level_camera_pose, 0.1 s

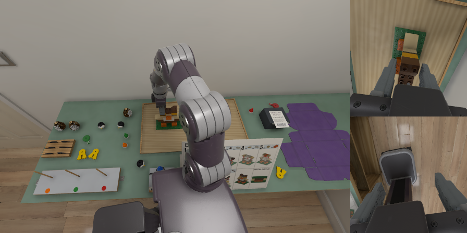R 388 624 -178, 0 100 0, 16 0 -99, 94. L -70 703 508, 0 100 2, -5 -2 100, 44. Base. Head 81 57. Camera 864, 0 84 55, 100 0 0
R597656206500600500516500401094 L483676377500600502495498600044 B500500500 E500500

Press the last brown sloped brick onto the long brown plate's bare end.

L483672376500600501495499600044 E499500
